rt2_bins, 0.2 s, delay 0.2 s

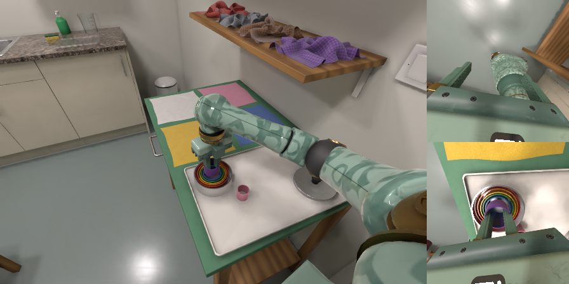R 491 -271 896, -1 0 -100, -1 -100 0, 23. L 321 218 914, 1 -1 -100, 0 -100 1, 110. Base. Head -33 42. Camera 137 -45 1378, 62 -40 -67, -54 -84 0

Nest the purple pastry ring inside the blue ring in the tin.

0 128 128 125 128 128 128 185 128 128 128 128 128 128 0 128 128 128 128 128
